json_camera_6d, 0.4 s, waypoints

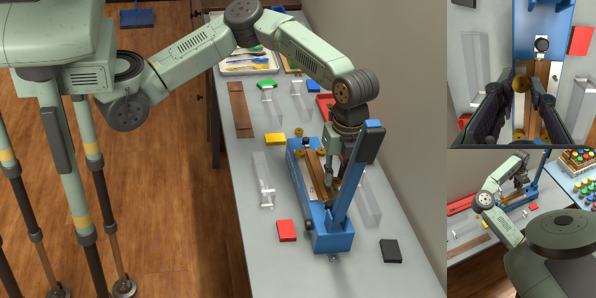R 258 66 1154, -1 76 65, -99 9 -11, 23. Base. Camera 921, 1 -76 -66
{"arm": {"position": [0.258, 0.066, 1.154], "rotation": [0.139, 0.648, -0.749, -0.990, 0.086, -0.109], "gripper": 0.023}, "base": [0.000, 0.000, 0.000]}

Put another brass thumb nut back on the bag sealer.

{"arm": {"position": [0.258, 0.071, 1.158], "rotation": [0.138, 0.649, -0.748, -0.990, 0.085, -0.109], "gripper": 0.014}, "base": [0.000, -0.001, 0.000]}
